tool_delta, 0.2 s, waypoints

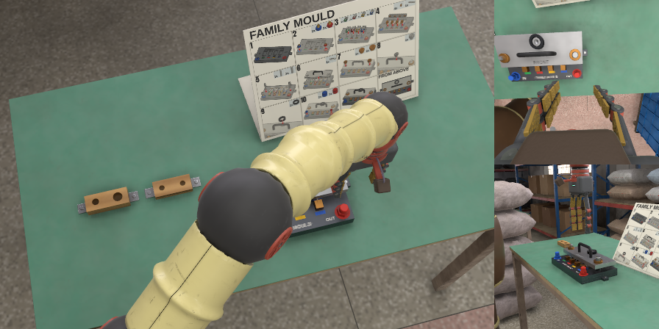R 227 1216 505, 0 100 0, 97 0 24, 70. Base. Camera 1433, 1 91 41, 100 -1 0

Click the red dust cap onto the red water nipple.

done
